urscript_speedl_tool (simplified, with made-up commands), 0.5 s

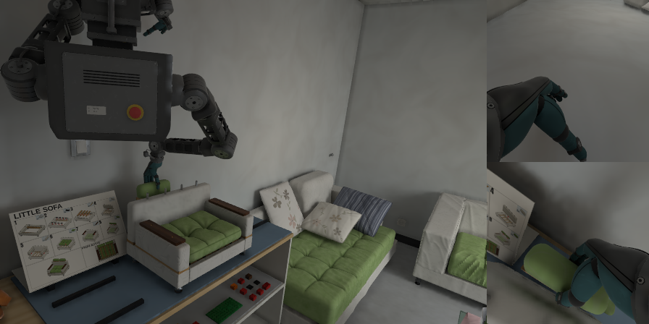R -392 552 1478, 33 90 -27, -70 43 57, 54, tips 16 14 123, 20 83 125, 4 84 126, -13 82 122. L -426 -175 1558, -69 54 48, -40 27 -88, 96, tips 15 12 123, 21 -106 124, 4 -106 125, -13 -107 122. Base. Camera 864, 2 25 97, 100 -9 0

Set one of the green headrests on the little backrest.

right: speedl(in_tool([0.046, -0.158, -0.080, -0.13, -0.01, -0.02]), a=5)
right: rq_move(150)
right: set_thumb([0.000, 0.000, 0.000])
right: set_index([0.000, 0.000, 0.000])
right: set_middle([0.000, 0.000, 0.000])
right: set_ring([0.000, 0.000, 0.000])
left: speedl(in_tool([0.000, 0.000, 0.000, 0.00, 0.00, 0.00]), a=5)
left: rq_move(0)
left: set_thumb([0.000, 0.000, 0.000])
left: set_index([0.000, 0.000, 0.000])
left: set_middle([0.000, 0.000, 0.000])
left: set_ring([0.000, 0.000, 0.000])
set_base([0.000, 0.000, 0.000])
